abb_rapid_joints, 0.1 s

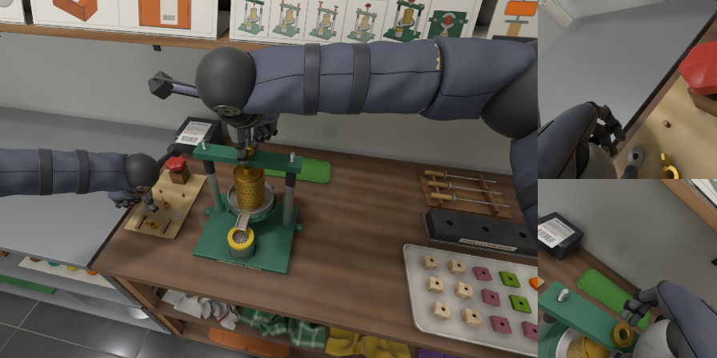R joints 106 3 -94 95 -112 90 -81, 510 95 242, 1 2 -100, 99 -10 1, 37, tips 15 21 125, 24 73 125, 6 72 125, -10 40 66, -21 39 60. L joints 96 57 -124 107 50 -81 126, 509 385 24, 0 0 -100, -43 -90 0, 18, tips 17 -23 106, 17 -70 107, 6 -43 75, -10 -40 66, -21 -39 59. Torso joints 640. Base. Camera 130 9 572, 68 8 -73, 11 -99 0
T_ROB_R: MoveAbsJ [106.0,3.2,-93.5,95.2,-111.8,90.1,-81.5], vmax, fine, tool0;
T_ROB_R: g_MoveTo 36.8;
T_ROB_R: Set_thumb [14.6,20.8,124.5];
T_ROB_R: Set_index [23.6,73.0,125.3];
T_ROB_R: Set_middle [6.2,72.2,125.5];
T_ROB_R: Set_ring [-9.6,39.9,65.8];
T_ROB_R: Set_little [-21.4,39.1,59.7];
T_ROB_L: MoveAbsJ [95.8,57.4,-123.9,107.5,50.2,-81.0,126.4], vmax, fine, tool0;
T_ROB_L: g_MoveTo 18.4;
T_ROB_L: Set_thumb [16.7,-23.5,106.3];
T_ROB_L: Set_index [17.0,-70.5,107.2];
T_ROB_L: Set_middle [6.0,-43.2,74.7];
T_ROB_L: Set_ring [-9.9,-39.9,66.0];
T_ROB_L: Set_little [-20.9,-39.5,59.2];
Set_torso [640.4];
Set_base [0.0,0.0,0.0];

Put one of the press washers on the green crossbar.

T_ROB_R: MoveAbsJ [108.1,7.0,-91.4,97.5,-109.7,89.9,-85.6], vmax, fine, tool0;
T_ROB_R: Set_thumb [14.7,20.9,124.6];
T_ROB_R: Set_index [23.6,73.0,125.2];
T_ROB_R: Set_middle [6.2,72.1,125.5];
T_ROB_R: Set_ring [-9.7,39.8,65.8];
T_ROB_R: Set_little [-21.2,39.1,59.8];
T_ROB_L: MoveAbsJ [93.5,56.5,-124.0,106.3,48.8,-80.0,127.7], vmax, fine, tool0;
T_ROB_L: g_MoveTo 18.5;
T_ROB_L: Set_thumb [17.4,-22.9,106.2];
T_ROB_L: Set_index [17.0,-70.6,107.3];
T_ROB_L: Set_middle [6.0,-43.2,74.8];
T_ROB_L: Set_ring [-10.0,-39.9,66.0];
T_ROB_L: Set_little [-20.6,-39.5,59.3];
